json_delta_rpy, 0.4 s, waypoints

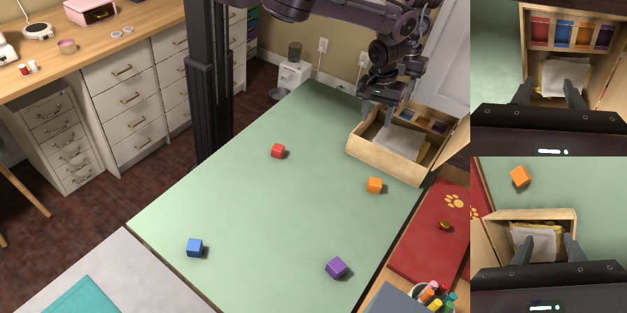R 542 -26 152, 15 6 -99, -99 1 -15, 52. L 546 126 152, 13 -8 -99, 99 -4 14, 52. Base. Camera 688 -844 759, -44 54 -72, 79 62 -1

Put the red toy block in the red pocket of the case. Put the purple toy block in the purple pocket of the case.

{"right": {"position": {"x": 24.3, "y": -149.9, "z": 4.5}, "rotation": {"roll": -6.8, "pitch": -3.4, "yaw": 26.7}}, "left": {"position": {"x": -60.3, "y": -72.5, "z": 0.8}, "rotation": {"roll": -1.6, "pitch": 4.9, "yaw": 1.9}}}
